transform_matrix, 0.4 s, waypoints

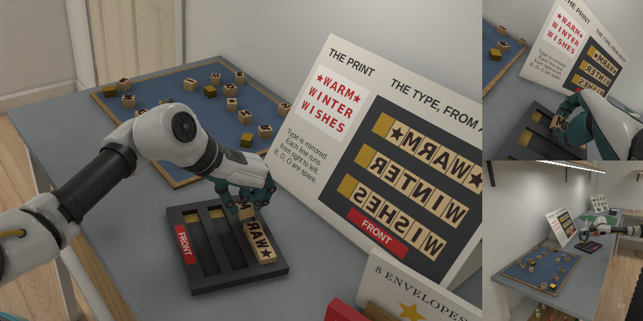R 468 -517 61, 12 -7 -99, 84 -52 14, 22, tips 15 27 124, 24 64 126, 6 65 126, -10 42 56, -22 42 51. Base. Camera -48 -895 635, 64 48 -60, 64 -77 6
matrix: 0.528 0.840 0.121 0.468 0.849 -0.523 -0.074 -0.517 0.001 0.142 -0.990 0.061; gripper: 0.022; thumb: 0.015 0.027 0.124; index: 0.024 0.064 0.126; middle: 0.006 0.065 0.126; ring: -0.010 0.042 0.056; little: -0.022 0.042 0.051
base: 0.000 0.000 0.000

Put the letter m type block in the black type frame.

matrix: 0.543 0.829 0.133 0.476 0.840 -0.539 -0.066 -0.520 0.018 0.148 -0.989 0.061; gripper: 0.008; thumb: 0.016 0.042 0.121; index: 0.023 0.056 0.124; middle: 0.006 0.058 0.123; ring: -0.011 0.043 0.056
